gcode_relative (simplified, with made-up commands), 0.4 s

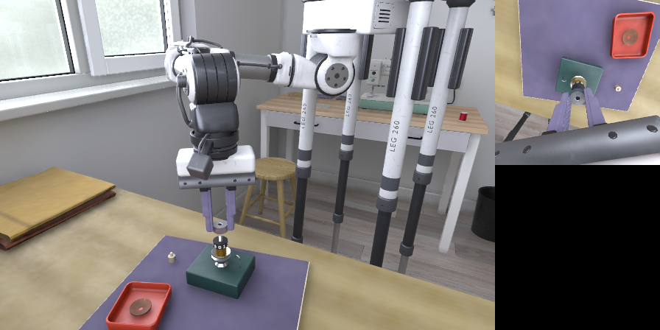R 719 150 121, -1 1 -100, 81 -58 -1, 22. Camera 973 508 399, -61 -70 -38, -75 66 0

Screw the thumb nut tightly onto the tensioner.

G91 G1 X-0.1 Y-1.7 Z-1.7 A-0.3 B-0.3 C2.5 S16.2
